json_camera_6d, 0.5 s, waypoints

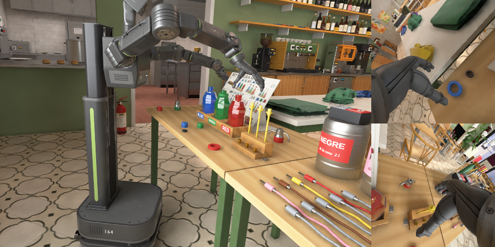R 259 -147 1033, -5 96 27, 94 14 -30, 81, tips 13 -17 100, 18 96 100, 4 97 102, -11 98 98, -23 92 83. L 307 -235 1773, -6 96 28, -97 1 -24, 77, tips 13 5 105, 20 -84 105, 5 -84 105, -9 -34 55, -18 -33 50. Base. Camera 1123, 5 -96 -28
{"right": {"position": [0.259, -0.147, 1.033], "rotation": [0.331, -0.241, 0.913, 0.942, 0.139, -0.305], "gripper": 0.081, "thumb": [0.013, -0.017, 0.100], "index": [0.018, 0.096, 0.100], "middle": [0.004, 0.097, 0.102], "ring": [-0.011, 0.098, 0.098], "little": [-0.023, 0.092, 0.083]}, "left": {"position": [0.307, -0.235, 1.773], "rotation": [0.234, 0.281, -0.931, -0.971, 0.013, -0.240], "gripper": 0.077, "thumb": [0.013, 0.005, 0.105], "index": [0.020, -0.084, 0.105], "middle": [0.005, -0.084, 0.105], "ring": [-0.009, -0.034, 0.055], "little": [-0.018, -0.033, 0.050]}, "base": [0.000, 0.000, 0.000]}

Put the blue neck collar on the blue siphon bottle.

{"right": {"position": [0.259, -0.147, 1.032], "rotation": [0.330, -0.241, 0.912, 0.942, 0.140, -0.304], "gripper": 0.081, "thumb": [0.013, -0.018, 0.099], "index": [0.018, 0.097, 0.100], "middle": [0.004, 0.097, 0.102], "ring": [-0.011, 0.098, 0.098], "little": [-0.024, 0.094, 0.081]}, "left": {"position": [0.304, -0.169, 1.793], "rotation": [0.234, 0.282, -0.930, -0.971, 0.018, -0.239], "gripper": 0.077, "thumb": [0.013, 0.006, 0.105], "index": [0.020, -0.084, 0.105], "middle": [0.005, -0.084, 0.105], "ring": [-0.009, -0.034, 0.055], "little": [-0.018, -0.033, 0.049]}, "base": [0.000, 0.000, 0.000]}
